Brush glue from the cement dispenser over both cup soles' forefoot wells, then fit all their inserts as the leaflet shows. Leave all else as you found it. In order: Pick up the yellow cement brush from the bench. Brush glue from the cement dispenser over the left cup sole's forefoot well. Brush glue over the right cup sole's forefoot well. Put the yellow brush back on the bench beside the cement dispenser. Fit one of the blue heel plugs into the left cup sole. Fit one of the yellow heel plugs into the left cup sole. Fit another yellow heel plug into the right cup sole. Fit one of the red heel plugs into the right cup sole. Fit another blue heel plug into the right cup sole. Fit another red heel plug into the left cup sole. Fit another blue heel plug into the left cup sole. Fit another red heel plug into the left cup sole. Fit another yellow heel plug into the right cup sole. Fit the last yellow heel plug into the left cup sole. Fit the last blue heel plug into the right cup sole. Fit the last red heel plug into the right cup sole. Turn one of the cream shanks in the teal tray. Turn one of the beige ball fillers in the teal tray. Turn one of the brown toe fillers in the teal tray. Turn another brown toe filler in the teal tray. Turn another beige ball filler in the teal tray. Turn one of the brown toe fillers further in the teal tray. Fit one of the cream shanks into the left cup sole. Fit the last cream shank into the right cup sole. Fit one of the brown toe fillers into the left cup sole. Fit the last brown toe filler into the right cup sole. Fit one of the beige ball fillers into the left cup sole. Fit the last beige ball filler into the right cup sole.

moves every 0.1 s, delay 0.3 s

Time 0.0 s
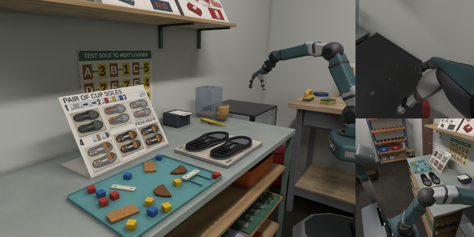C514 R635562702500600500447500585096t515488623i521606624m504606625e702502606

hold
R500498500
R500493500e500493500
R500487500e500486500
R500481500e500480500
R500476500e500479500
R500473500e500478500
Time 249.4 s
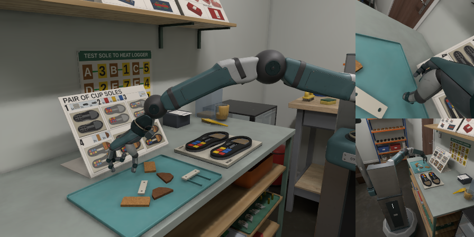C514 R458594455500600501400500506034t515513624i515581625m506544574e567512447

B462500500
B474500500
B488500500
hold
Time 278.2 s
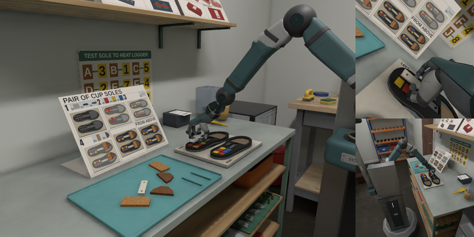C514 R521595520497600497421500561007t517531606i518562608m506545565e597478473

R526500527502504498500
R515507516
R506508507
hold
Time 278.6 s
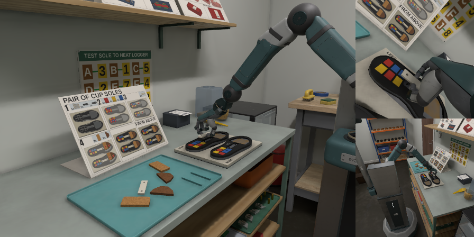C514 R532593532499600499425500566007t517531606i518562608m506545565e602476476

R502500501500501500500
hold
hold
hold
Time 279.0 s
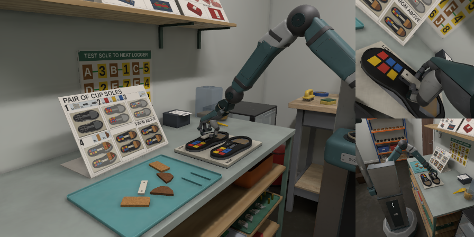C514 R534595534500600500425500567007t517531606i518562608m506545565e602477479

hold
hold
hold
R500499501
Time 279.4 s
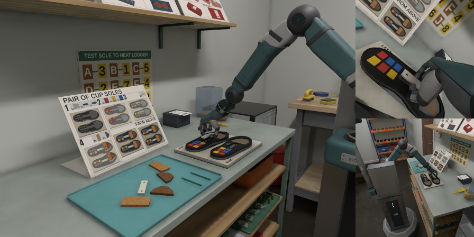C514 R535595534500600500426500567007t517531606i518562608m506545565e602477479

hold
hold
R500500500
hold
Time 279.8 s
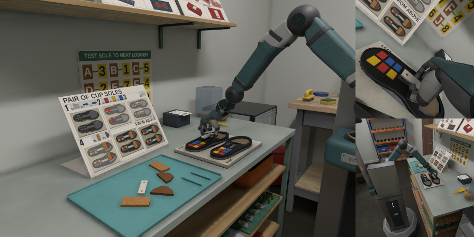C514 R535595534500600500426500567007t517531606i518562608m506545565e602477479

R500501500
R500504500
R500507500501499500500
R500508500
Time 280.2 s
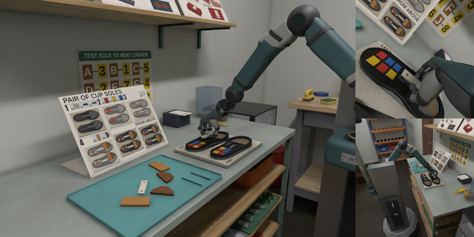C514 R535595534500600500426500567007t517531606i518562608m506545565e602477479

R500508500
hold
Rt500501500
Ri500499500
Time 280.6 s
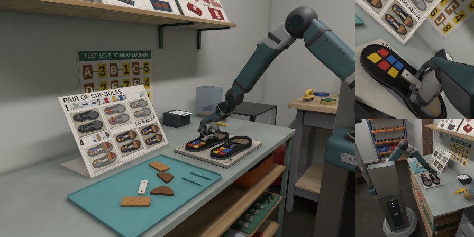C514 R535598535500600501425500566007t517531606i518562608m506545565e601478480

Rt500499500i500501500
Rt500497500i500503500
Rt499495500i499505500
hold
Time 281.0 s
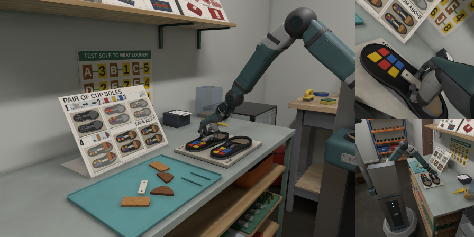C514 R535599535500600501425500566008t517531607i518563608m506545565e601479480

Ri499504500
hold
hold
hold
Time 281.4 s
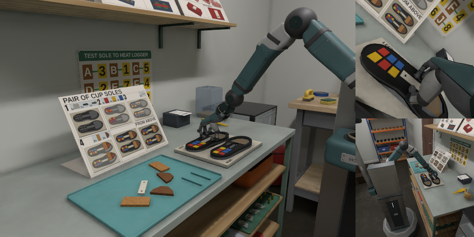C514 R535599535500600501425500566014t516526606i517567607m506545565e601479480

R500499500
R500493500
R501486501m500500502
R504482504500501500500t501500500m500499505
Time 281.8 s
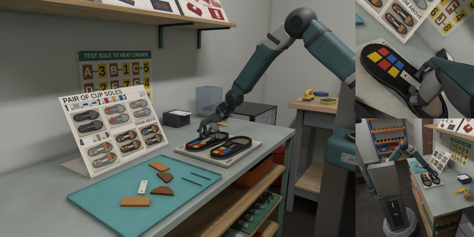C514 R535599535500600501425500566016t516526607i517568607m506545565e601479480

R506483505500502500500m500500506
R504490504m500500506
Rm500500504
Rm500499503
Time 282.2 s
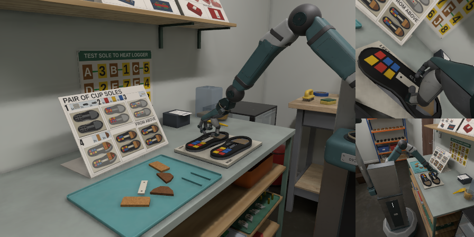C514 R536593536500600501426499567016t517526607i517569607m506544568e603476479

R500500500
hold
hold
hold
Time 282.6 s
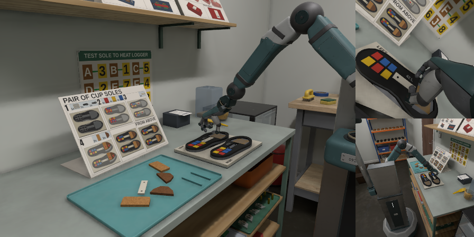C514 R536592536500600501426499568015t517526607i517569607m506543574e605475478

R494500492500498500500t500497500i500502500
R487500481500496500500
R478500465500492500500
R470501453500489500500
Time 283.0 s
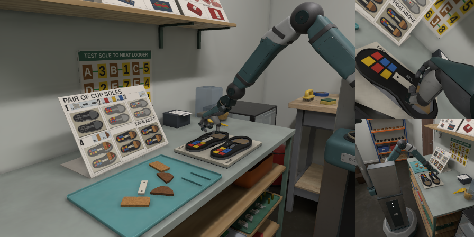C514 R536592536500600501426499567015t517526607i517569607m506543574e605475478

R465501445500488500500
R462501442499487500500
R462501441499487500500
R461501441499487500500
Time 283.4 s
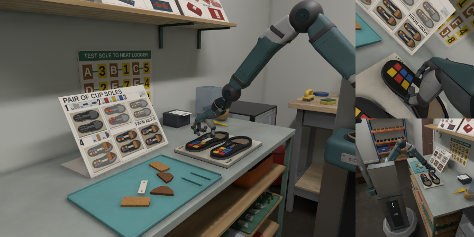C514 R526592521500600501418499557019t517523607i517571607m506543574e601475473

R462501440500487500500
R462501440500487501500
R462501440499488501500
R461501439499488500500
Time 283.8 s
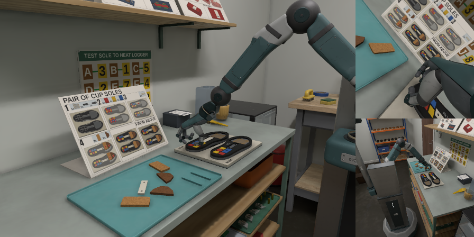C514 R511592497500600500409500541019t517523607i517571607m506543574e595476464

R462501439499488500500
R462501440500488501500
R463501440500489501500
R463501441499490500500
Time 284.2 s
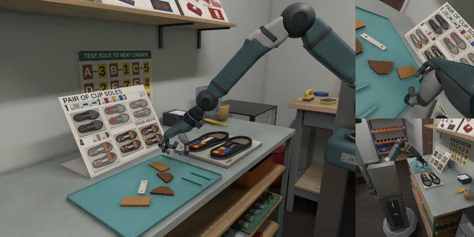C514 R495593473500600500403501524019t517523607i517571607m506543574e588479456

R466501445499491500500
R471502453500492501500
R481507469500495501500
R491510484
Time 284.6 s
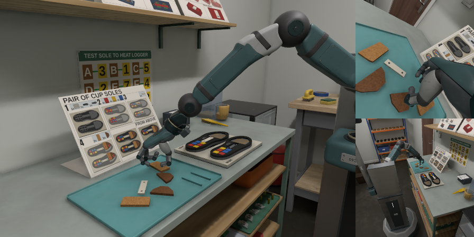C514 R480593449501600499400501508019t517523607i517571607m506543574e580486446

R497508494500499501500
hold
R500500499500500500500
hold
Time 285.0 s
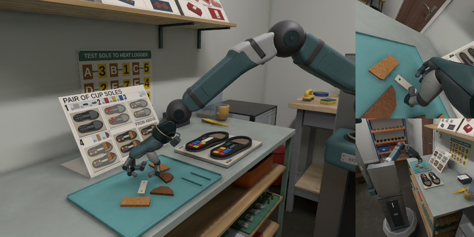C514 R473596438500600499400500502019t517523607i517571607m506543574e575492441

hold
hold
hold
R500510498
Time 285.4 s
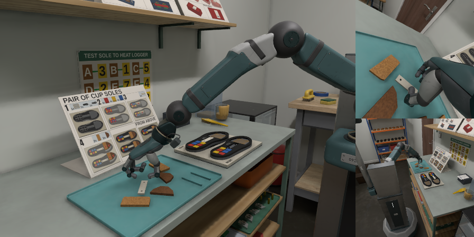C514 R473596438500600499400500502019t517523607i517571607m506543574e574493440

R500519497
R499523497
R499518499t500506500i500494500
R500511499t500512500i501488501
